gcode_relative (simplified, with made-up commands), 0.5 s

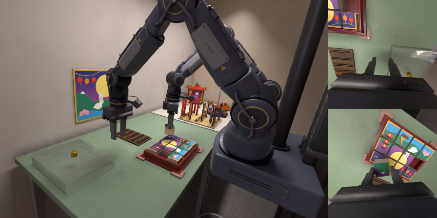R 406 67 118, 0 0 -100, -59 81 0, 45. L 488 320 117, 0 -1 -100, -6 100 -1, 35. Base. Camera 27 704 404, 53 -80 -27, -81 -58 10

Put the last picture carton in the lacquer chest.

T1 G91 G1 X-47.8 Y94.3 Z-8.8 A0.2 B0.1 C-24.2 S42.9
T2 G91 G1 X59.5 Y98.2 Z-7.9 A0.0 B0.0 C0.0 S32.4
